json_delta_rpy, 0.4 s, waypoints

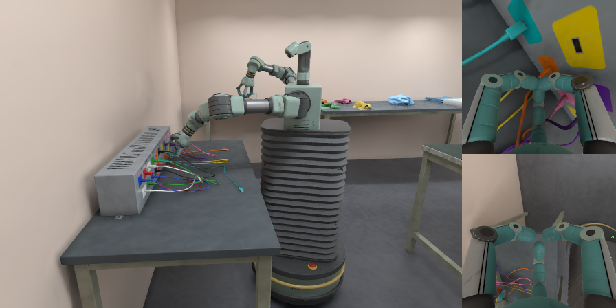R 423 -412 267, 36 -13 -93, -87 31 -38, 13, tips 0 -14 132, 12 7 132, -13 8 133. L 656 280 49, 61 17 -78, 74 23 63, 0, tips 0 4 132, 7 -5 131, -7 -4 132. Base. Camera 11 1543 487, 24 -92 -30, -97 -24 -2

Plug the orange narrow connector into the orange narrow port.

{"right": {"thumb": {"thumb_x": 0.0, "thumb_y": -0.2, "thumb_z": 0.1}, "index": {"index_x": -0.2, "index_y": -0.2, "index_z": 0.1}, "middle": {"middle_x": 0.3, "middle_y": 0.1, "middle_z": 0.1}}, "left": {"position": {"x": -11.2, "y": -3.2, "z": 3.7}, "rotation": {"roll": 0.0, "pitch": 0.0, "yaw": 0.1}, "grip": 0.15, "thumb": {"thumb_x": 0.0, "thumb_y": 13.5, "thumb_z": 0.9}, "index": {"index_x": 8.7, "index_y": -4.4, "index_z": 1.5}, "middle": {"middle_x": -8.3, "middle_y": -4.4, "middle_z": 0.7}}, "base": {"forward": 0.2, "left": 0.1, "turn_left": 0.0}}
